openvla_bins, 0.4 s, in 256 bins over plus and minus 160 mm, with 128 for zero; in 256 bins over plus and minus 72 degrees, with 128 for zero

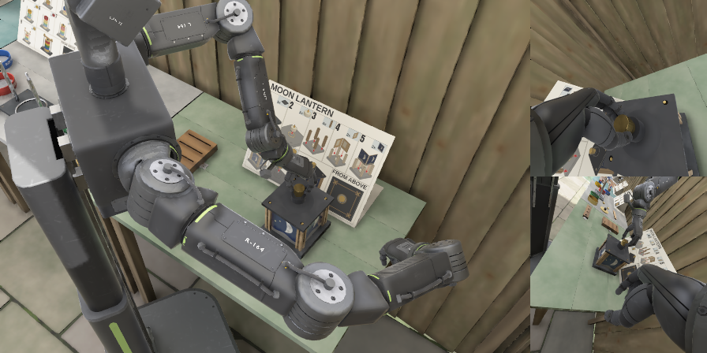R 277 207 1093, -1 64 77, -44 -69 57, 18, tips 12 17 105, 13 61 105, 5 36 62, -8 33 55, -18 33 50. L 92 31 1322, -1 64 77, -100 -4 2, 24, tips 13 -20 104, 20 -57 105, 6 -57 105, -8 -34 52, -17 -33 48. Base. Camera 2020, 1 -65 -76

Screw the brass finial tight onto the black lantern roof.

128 128 128 128 128 128 58 128 128 128 128 128 128 128 128 128 128 128 128 128 128 128 128 128 128 128 182 192 30 128 128 128 128 128 128 127 129 127 128 128 126 128 128 127 128 128 128
